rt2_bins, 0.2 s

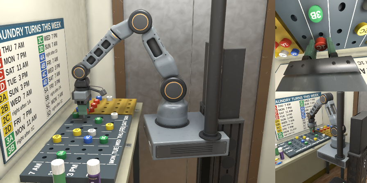R 460 -63 81, 0 0 -100, 19 98 0, 32. Base. Camera 328 1158 540, -9 -95 -29, -99 10 -2

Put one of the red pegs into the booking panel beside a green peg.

0 128 128 124 128 128 128 195 128 128 128
